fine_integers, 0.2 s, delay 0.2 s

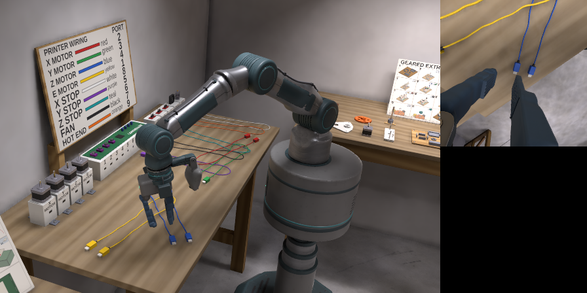R 321 614 933, -13 -10 -99, -78 -60 16, 33. Base. Camera -139 1629 1701, 27 -86 -43, -94 -34 7
32066,61381,93274,26849,-13239,-1048,3302,0,0,0

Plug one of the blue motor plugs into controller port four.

32100,61365,91282,26844,-13239,-1039,3302,0,-15,-1
